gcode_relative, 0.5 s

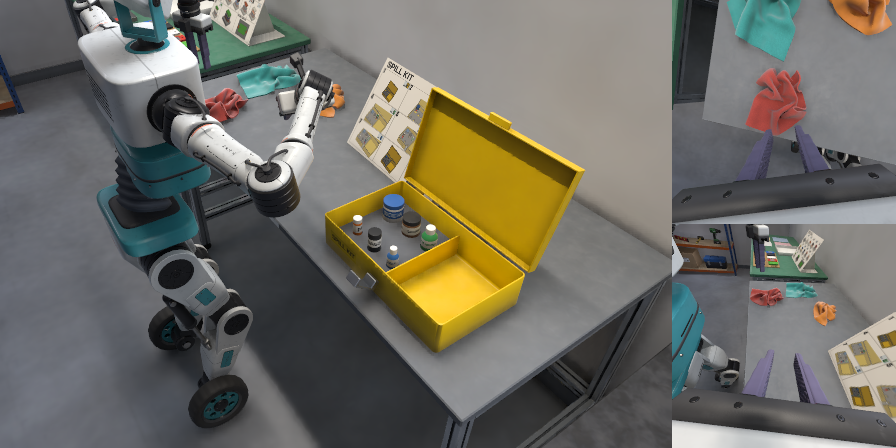R 364 -159 276, 20 74 -64, 97 -25 0, 37. L 338 421 204, 4 0 -100, 38 -92 1, 41. Base. Camera -256 -1285 994, 42 63 -65, 83 -56 -1

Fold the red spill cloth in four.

T2 G91 G1 X-33.4 Y77.7 Z-69.4 A-0.4 B1.5 C11.6 S34.1
